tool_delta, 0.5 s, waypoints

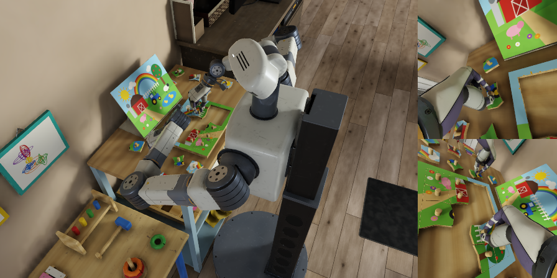R -100 1070 1155, -4 100 -2, -90 -4 -44, 1, tips 15 35 125, 16 57 126, 7 45 63, -10 42 56, -22 42 51. L -266 1078 931, -4 100 1, 100 4 -9, 4, tips 15 -32 124, 16 -60 125, 6 -43 74, -10 -40 66, -21 -39 59. Base. Camera 1108, -4 74 67, 100 5 0

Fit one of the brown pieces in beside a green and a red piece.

R497499505500500500505t500496500i500505500m500500500r501499501l501499500 L500501505500500500496t501492498i502510498m500500498r500500498l500500498 B500500500
